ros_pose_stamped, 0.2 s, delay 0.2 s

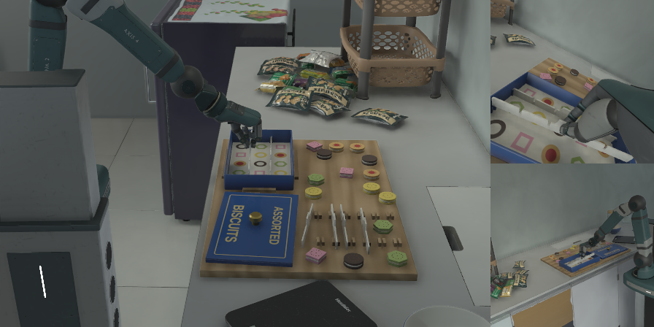R 168 -450 78, 28 -15 -95, -16 -98 11, 0, tips 16 40 125, 16 53 126, 6 45 65. Base. Camera -1381 -429 783, 90 0 -44, -1 -100 -1
pose: {position: {x: 0.1683, y: -0.4497, z: 0.0779}, orientation: {x: 0.985, y: -0.070, z: 0.145, w: 0.064}}
gripper: {position: 0.0000}
thumb: {thumb_x: 0.0155, thumb_y: 0.0397, thumb_z: 0.1247}
index: {index_x: 0.0163, index_y: 0.0529, index_z: 0.1259}
middle: {middle_x: 0.0063, middle_y: 0.0448, middle_z: 0.0649}
base: {forward: 0.0000, left: 0.0000, turn_left: 0.000}

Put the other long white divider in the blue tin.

pose: {position: {x: 0.1681, y: -0.4466, z: 0.0716}, orientation: {x: 0.985, y: -0.070, z: 0.144, w: 0.065}}
thumb: {thumb_x: 0.0167, thumb_y: 0.0473, thumb_z: 0.1224}
index: {index_x: 0.0172, index_y: 0.0445, index_z: 0.1231}
middle: {middle_x: 0.0064, middle_y: 0.0448, middle_z: 0.0648}
